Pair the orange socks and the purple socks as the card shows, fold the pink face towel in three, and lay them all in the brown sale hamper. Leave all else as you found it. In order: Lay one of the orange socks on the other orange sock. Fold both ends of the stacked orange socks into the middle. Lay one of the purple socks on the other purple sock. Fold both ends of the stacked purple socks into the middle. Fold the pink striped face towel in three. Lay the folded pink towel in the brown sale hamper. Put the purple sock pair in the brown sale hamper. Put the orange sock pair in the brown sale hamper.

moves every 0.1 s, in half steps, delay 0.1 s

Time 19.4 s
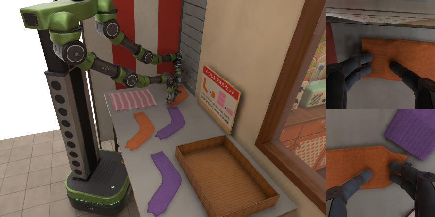C533 R525729625500600500438500422029t500476645i512523647m488523647e452648556 L539729700500600500532500405029t500524645i512477647m488477646e470653662

hold
Rt500502500i500498500m500498500 Lt500498500i500502500m500502500
R499506499t500504500i500496500m500495500 L497508497t500496500i500505500m500504500
R500506500 L499508496
R500506500t500504500i500496500m500495500 L499508493t500496500i500505500m500504500
R500506500t500504500i500496500m500495500 Lt500496500i500504500m500504500
R500506500t500504500i500496500 L497508491t500496500i500504500m500504500
R499506501t500504500i500496500m500496500 Li500504500m500504500
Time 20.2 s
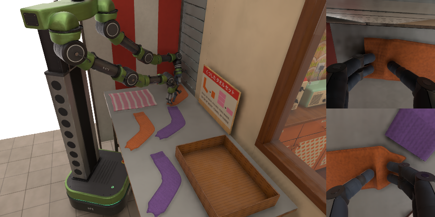C533 R525729626500600500438501422020t500481645i512518646m488517646e453647557 L539729700500600500532500405020t500520645i512483646m488482646e470653661

R499506501t500504500i500496500m500496500 L496508493t500496500i500504500m500504500
R499506501t500504500i500496500m500496500 L496508493i500504500m500504500
R500506500t500504500i500496500m500496500 L497508491t500497501i500504501m500504501
R500506500t500504500i500496500m500496500 Lt500497501i500504501m500504501
R500506500t500504500i500496500m500496500 L499508493t500496500i500504500m500504500
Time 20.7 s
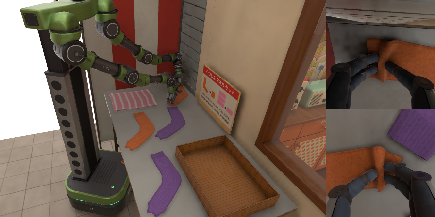C533 R526729626501600500438501422010t500486645i512513646m488512646e454645558 L540729699500600500532500405010t500515645i512488646m488487646e470654661

R500506500t500504500i500496500m500496500 Lt500495500i500505500m500505500
Rt500504500i500496500m500496500 L497508494t500495500i500505500m500505500
Rt500504500i500496500m500496500 Li500505500m500505500
R499494499t500504500i500496500m500496500 L497496494501500499500t500501500i500506500m500505500
R497478497503500503500t500504500i500496500m500495500 L496482493502500496500i500506500m500506500
